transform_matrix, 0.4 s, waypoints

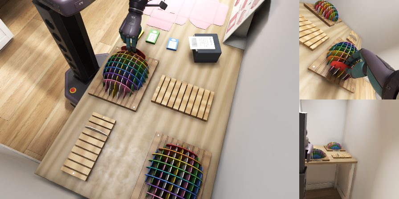R 408 -16 101, 3 -14 -99, 26 -96 14, 3, tips 15 38 124, 23 56 125, 7 56 125, -10 43 55, -22 42 50. Base. Camera 778 -460 754, -23 38 -90, 82 57 3
matrix: 0.966 0.256 0.032 0.408 0.258 -0.956 -0.138 -0.016 -0.005 0.141 -0.990 0.101; gripper: 0.003; thumb: 0.015 0.038 0.124; index: 0.023 0.056 0.125; middle: 0.007 0.056 0.125; ring: -0.010 0.043 0.055; little: -0.022 0.042 0.050
base: 0.000 0.000 0.000

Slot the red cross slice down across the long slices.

matrix: 0.975 0.220 0.036 0.404 0.223 -0.961 -0.166 -0.014 -0.002 0.170 -0.986 0.123; ring: -0.010 0.043 0.056
